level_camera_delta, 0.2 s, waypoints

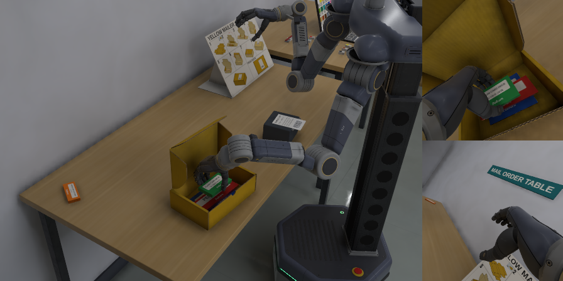R 153 713 1842, -68 71 -19, -69 -70 -19, 83, tips 15 -2 124, 21 96 126, 4 96 125, -12 97 122, -27 93 108. L 17 964 1166, 4 100 6, 76 2 -65, 53, tips 15 -11 124, 21 -78 125, 4 -78 125, -13 -78 121, -27 -75 109. Base. Camera 1040, 0 57 82, 100 -1 0

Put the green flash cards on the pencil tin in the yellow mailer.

R500500500500500500501t500500500i500500500m500500500r500500500l499504498 L500530500500500500485t500480497i500510499m500506499r500502500l500500500 B500500500
